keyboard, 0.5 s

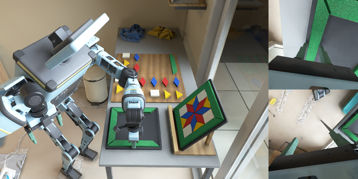R -358 737 561, 0 100 0, 67 0 74, 110. L -1 960 663, 0 100 0, 1 0 100, 42. Base. Camera 988, 0 67 74, 100 0 0

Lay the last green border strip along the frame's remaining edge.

L> d3 r25 w7 q1 z7
